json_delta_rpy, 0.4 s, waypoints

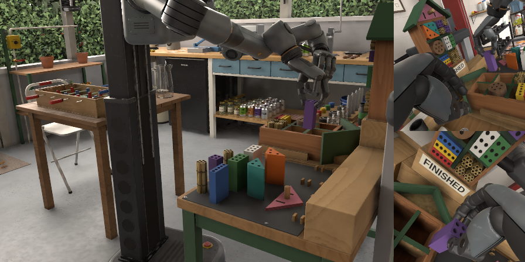R 585 -94 186, 1 0 -100, 97 -25 1, 26, tips 16 25 123, 25 68 125, 6 67 125, -13 41 62. L 570 204 210, -7 -53 -85, -52 74 -42, 10, tips 17 -34 123, 25 -60 124, 6 -60 125, -14 -60 121. Base. Camera 702 -1224 441, -38 88 -29, 92 39 -3

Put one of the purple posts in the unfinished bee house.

{"right": {"position": {"x": 6.6, "y": 19.0, "z": -10.4}, "rotation": {"roll": 0.2, "pitch": -0.2, "yaw": 0.2}, "grip": 0.12, "thumb": {"thumb_x": 1.0, "thumb_y": 4.0, "thumb_z": 0.0}, "index": {"index_x": 0.1, "index_y": -0.5, "index_z": -0.3}, "middle": {"middle_x": 0.0, "middle_y": -1.9, "middle_z": -0.4}, "ring": {"ring_x": 0.1, "ring_y": 0.1, "ring_z": 0.0}}, "left": {"position": {"x": -0.2, "y": 0.0, "z": -0.1}, "thumb": {"thumb_x": -0.2, "thumb_y": -0.1, "thumb_z": 0.4}, "index": {"index_x": -0.2, "index_y": 0.4, "index_z": 0.9}, "middle": {"middle_x": 0.0, "middle_y": -0.8, "middle_z": 0.5}, "ring": {"ring_x": -0.4, "ring_y": 0.1, "ring_z": 0.0}}}
